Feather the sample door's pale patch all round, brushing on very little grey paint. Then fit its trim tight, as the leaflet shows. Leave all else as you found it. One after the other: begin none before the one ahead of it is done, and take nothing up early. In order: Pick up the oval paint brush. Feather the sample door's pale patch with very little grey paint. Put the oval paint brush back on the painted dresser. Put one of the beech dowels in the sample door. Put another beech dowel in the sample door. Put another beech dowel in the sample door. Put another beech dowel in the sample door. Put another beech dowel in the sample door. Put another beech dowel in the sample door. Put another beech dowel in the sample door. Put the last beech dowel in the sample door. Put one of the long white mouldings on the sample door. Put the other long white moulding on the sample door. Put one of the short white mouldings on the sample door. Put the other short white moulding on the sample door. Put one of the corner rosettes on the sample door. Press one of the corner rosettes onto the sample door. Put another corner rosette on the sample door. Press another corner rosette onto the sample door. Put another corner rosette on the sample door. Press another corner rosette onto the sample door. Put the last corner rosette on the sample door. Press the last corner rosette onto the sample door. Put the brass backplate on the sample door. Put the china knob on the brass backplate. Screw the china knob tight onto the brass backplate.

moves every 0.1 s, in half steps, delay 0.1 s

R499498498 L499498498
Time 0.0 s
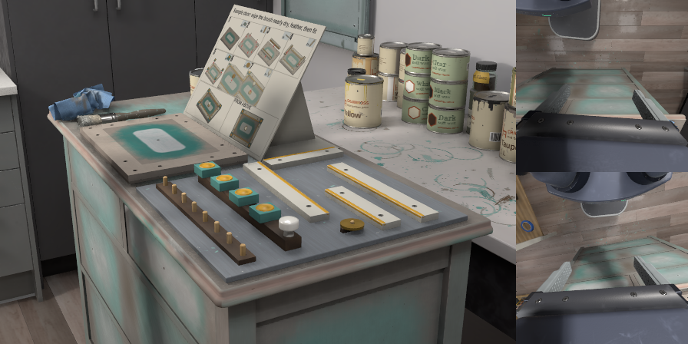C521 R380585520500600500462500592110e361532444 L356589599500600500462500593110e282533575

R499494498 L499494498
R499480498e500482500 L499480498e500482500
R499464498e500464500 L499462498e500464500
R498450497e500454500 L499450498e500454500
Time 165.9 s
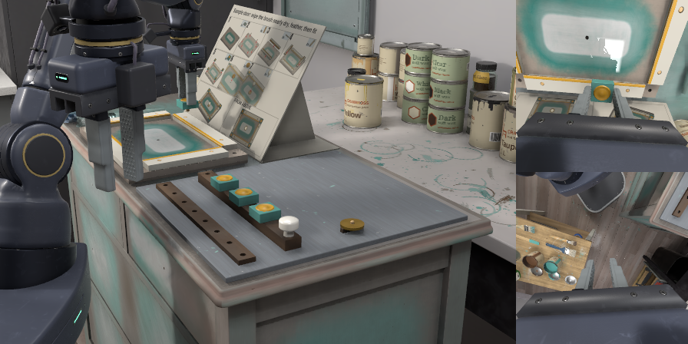C521 R463569417500600500562500578027e389517394 L458604637500600499455501589037e430531569

L477498605
L481506593
L484512573
L488520545
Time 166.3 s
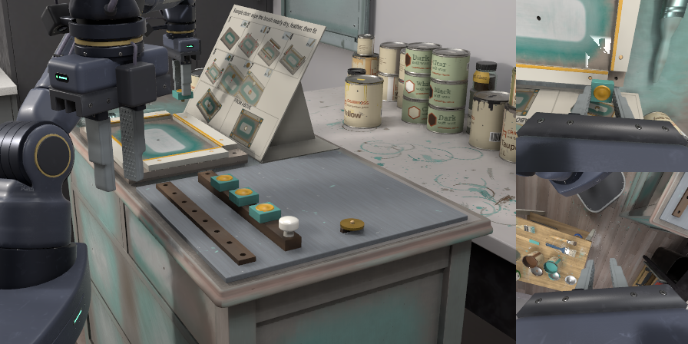C521 R463569417500600500562500578027e389517394 L454605658500600499455501589037e434547585

L493522517
L497514502
hold
hold
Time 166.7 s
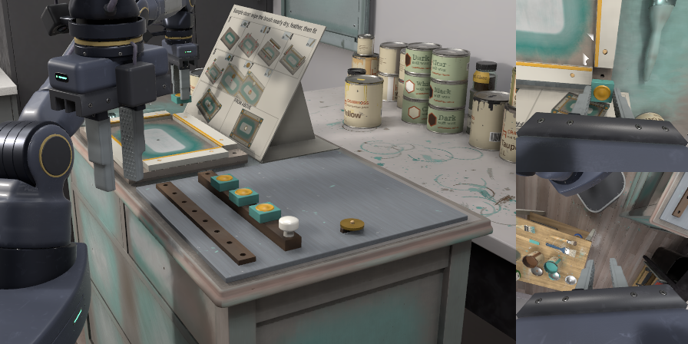C521 R463569417500600500562500578027e389517394 L453609663500600500455500589037e433550587

hold
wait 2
L499496496
L498496494
hold
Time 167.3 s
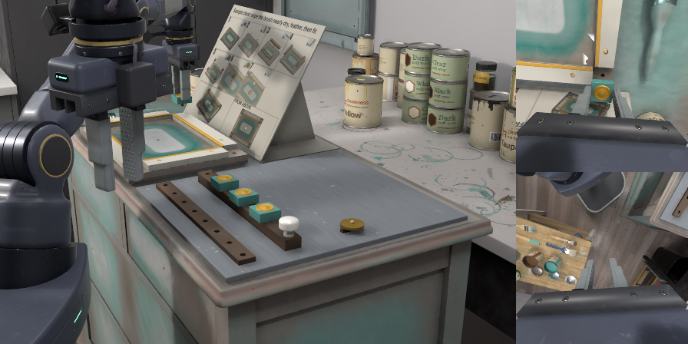C521 R463569417500600500562500578027e389517394 L453609662500600500455500589037e434550587

hold
hold
L484508495
L472516488
L476518490
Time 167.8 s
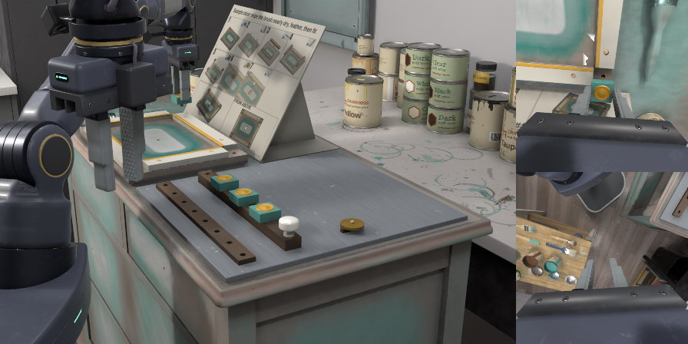C521 R463569417500600500562500578027e389517394 L451611662500600500455500589037e433547585

L489514495
L497514500
L499510498
L498508497
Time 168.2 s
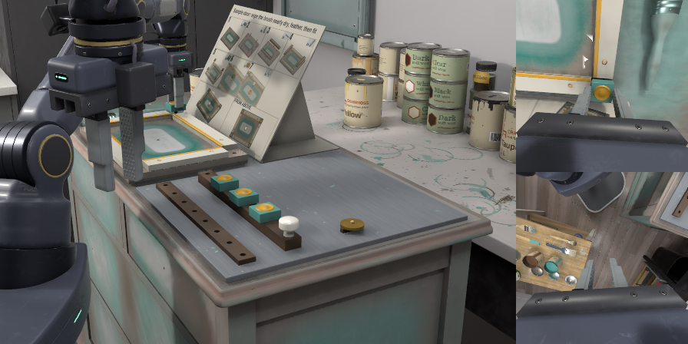C521 R463569417500600500562500578027e389517394 L450614661500600500455500589037e433547585

L498506497
L499506498
L499508498
hold
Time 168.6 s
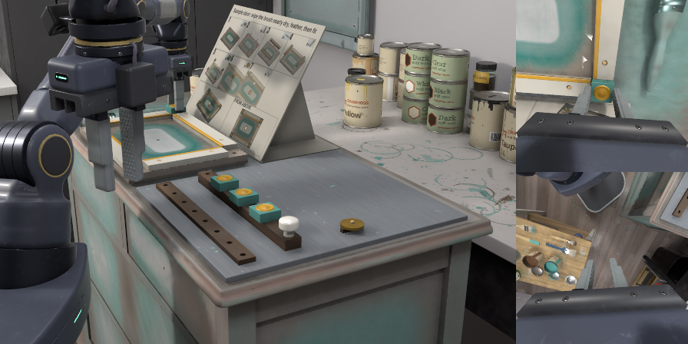C521 R463569417500600500562500578027e389517394 L450616661500600500455500589037e433547585

hold
hold
L498498497502500499514
L497498500502500499508
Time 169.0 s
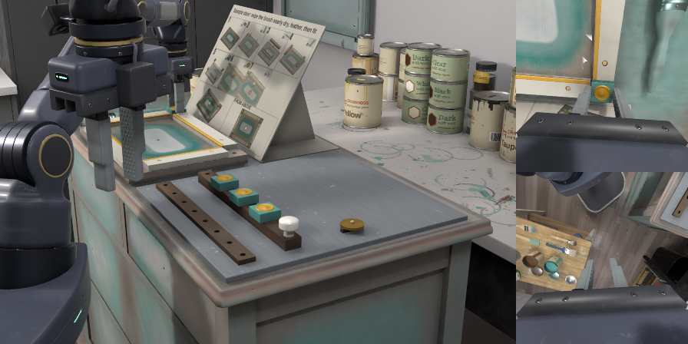C521 R463569417500600500562500578027e389517394 L450616661500600500455500589037e433547585

hold
hold
L498498497
hold
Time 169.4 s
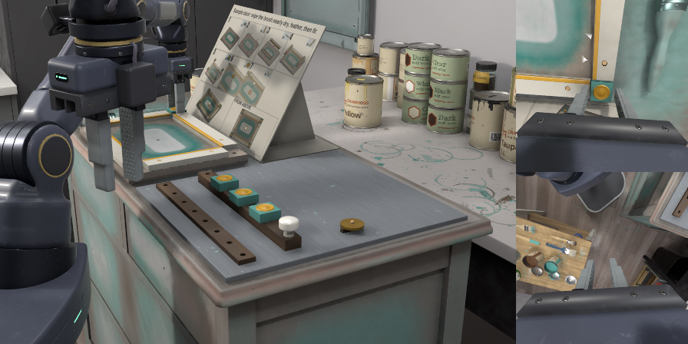C521 R463569417500600500562500578027e389517394 L450616661500600500455500589045e433547585

L499496498
L499488498
L496480498
L496484498
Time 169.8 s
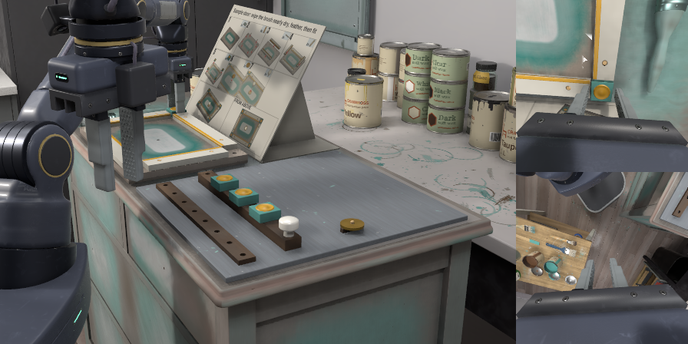C521 R463569417500600500562500578027e389517394 L450615661500600500455500589045e432546585

hold
L499498498
L499498498500500500460
L499498498500500500460
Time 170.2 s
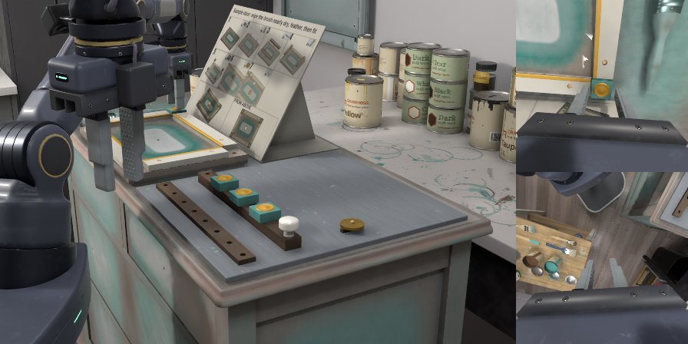C521 R463569417500600500562500578027e389517394 L450614661500600500455500589045e432546585

L498498497500500500460
L498498497500500500465
hold
hold
